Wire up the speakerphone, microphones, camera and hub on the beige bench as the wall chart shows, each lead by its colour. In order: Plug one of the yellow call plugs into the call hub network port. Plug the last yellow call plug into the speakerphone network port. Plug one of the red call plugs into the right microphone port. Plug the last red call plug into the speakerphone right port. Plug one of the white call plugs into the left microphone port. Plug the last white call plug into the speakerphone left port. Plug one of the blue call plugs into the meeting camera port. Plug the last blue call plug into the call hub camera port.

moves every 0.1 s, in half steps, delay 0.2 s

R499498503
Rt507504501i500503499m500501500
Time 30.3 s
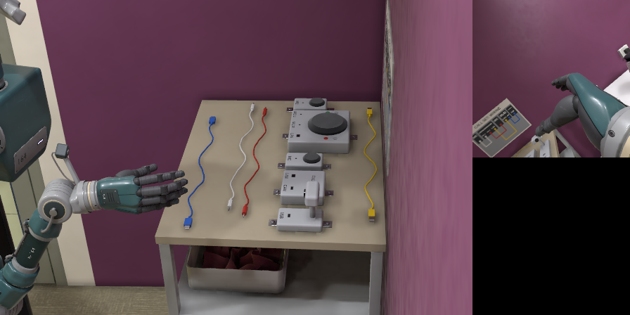C533 R459718577581506559558471424096t515488623i521606624m504606625r487607622l472604602e358791565

Rt537527501i501509496m500509499r500504499
Rt557557487i503525486m500522495r499513495l497504497
Rt548581466i505530479m500538483r497528485l494509493
Rt508585454i504527478m500534480r496530480l490516486
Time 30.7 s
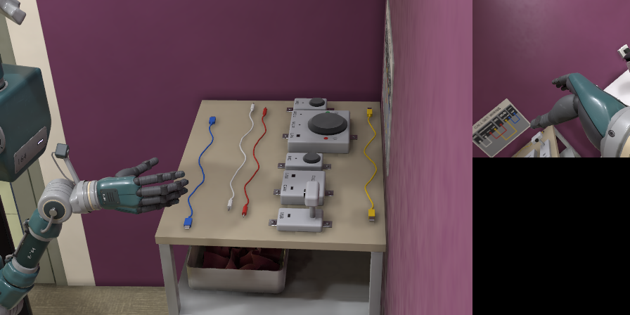C533 R459717577581506559558472424087t554515623i522616620m504618624r487612620l471605602e358790565

Rt485558465m501520484r496520485l491516485
Rt479528484i501505495m501508492r498509492l495507493
Rt488508497i501502498m500501499l498502497
Rt495497506i502493507m500476517r501488510l499498501
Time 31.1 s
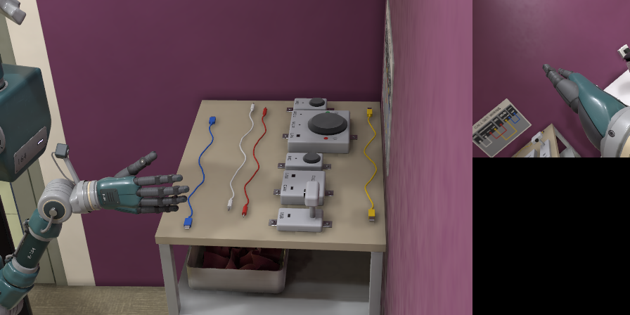C533 R459717577581506559558471424032t563599577i526640601m505652603r483643600l462620589e358790565

Rt491489513i502482514m500418518r503439521l502474513
Rt484483515i502476517m501394477r506402492l511434505
Rt478485510i502486509m501424440r506416448l516424470
Rt485488505i501489505r503461440l511453450
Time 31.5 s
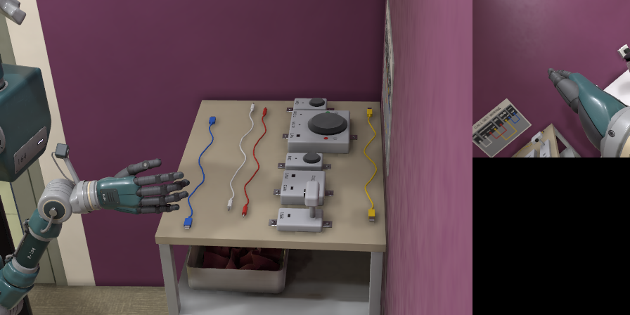C533 R459717577581506559558471424001t552593587i528627612m504591626r485599621l463600603e358790565

Rt492494502i500492504r501495466l507487464
Rt498497500m500501495l503500488
Rt499498501l501501495
R499494503t500498500l500502497
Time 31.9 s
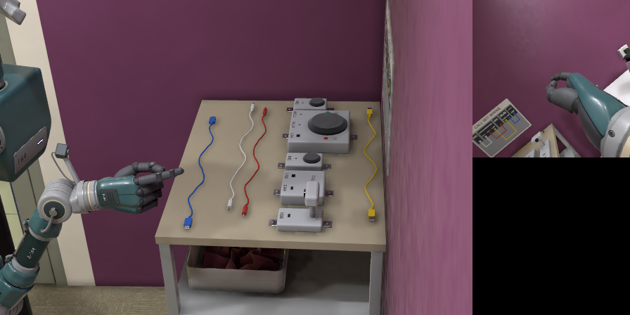C533 R459717577581506559558471424000t533580594i529611621m505540564r490537559l478536558e358790565

R499482503l500501498e497482499
R499464504e496464499
R498450505e499452498
R498444505e509452495
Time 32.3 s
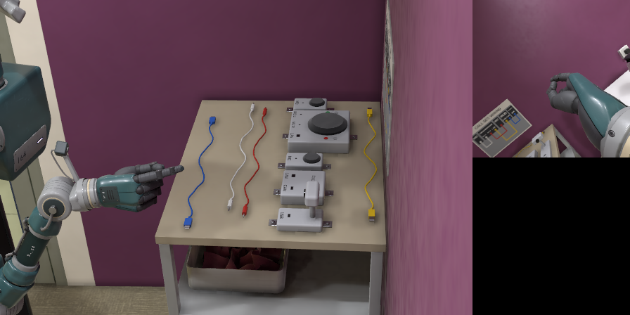C533 R459714577581506559558471424000t533578594i529610622m505540564r490537559l478537555e358787565

R499450503e505454496
R501454502e501456497
R499456503e497456499
R497456503e497456499
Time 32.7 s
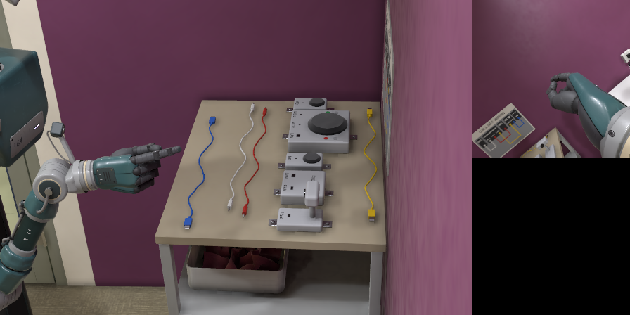C533 R459703577581506559558471424000t533578594i529610622m505540564r490537559l478537555e359777564

R499466503e488460502
R499482503e487474505
hold
hold
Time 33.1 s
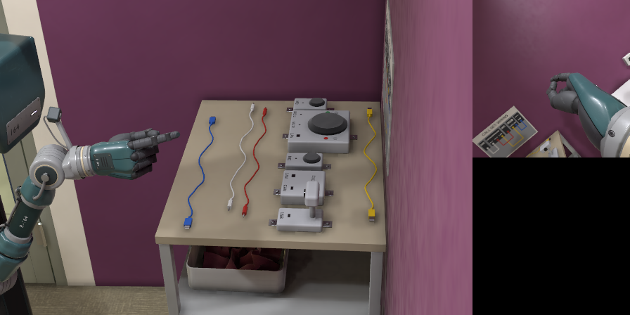C533 R459696577581506559558471424000t533578594i529610622m505540564r490537559l478537555e358769565

hold
hold
hold
R499498498498502501500
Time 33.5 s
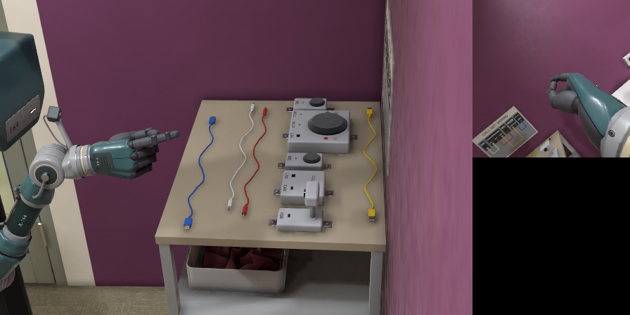C533 R459697577581506559558471424000t533578594i529610622m505540564r490537559l478537555e358770565

R502496482494508500500
R506494456487520500500e511498501
R508490425482532502500e520498504
R506486396478542503500e530496502
R499484367473554507500e537494502
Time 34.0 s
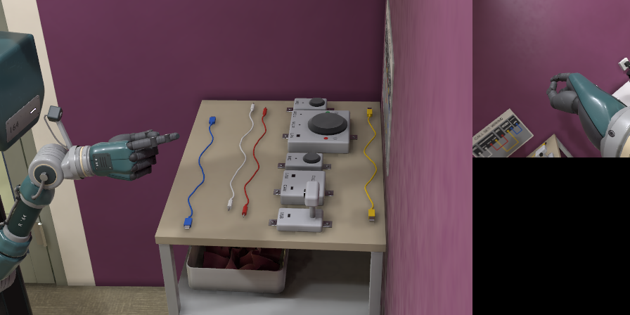C533 R460696572584509553553468421000t533578594i529610622m505540564r490537559l478537555e359769565

R486486342473564514500e544492504
R466488321475574519500e551488506
R440494307481582526500e557486506
R411504302488586532500e561482506
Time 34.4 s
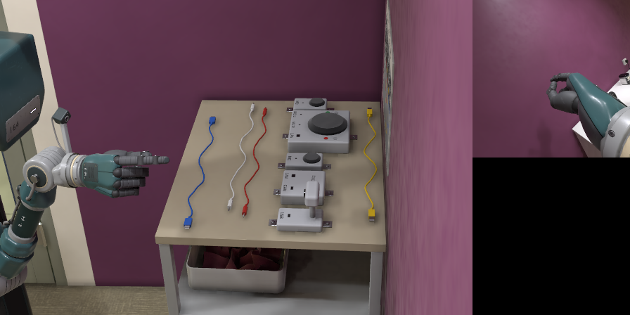C533 R460694539597522511520454414000t533578594i529610622m505540564r490537559l478537555e368767565

R383520308498588537500e564480508
R358538323509588544500e567474509
R340556348523586547500e568470508
R330570381535582545500e570464506
